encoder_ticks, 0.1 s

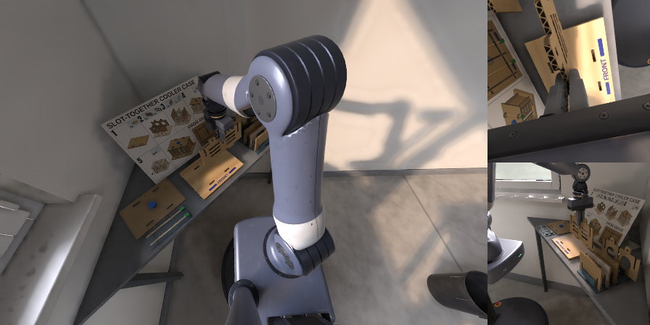R joints -28 31 83 0 66 75, 464 217 970, 0 -1 -100, -73 -69 0, 6. Torso joints 474. Base. Camera 10 151 1486, 54 -3 -84, -5 -100 0
1727,2402,2988,2045,2802,2902,6,474,0,0,2048

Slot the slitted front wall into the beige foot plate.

1677,2365,3082,2048,2747,2950,0,474,0,0,2048
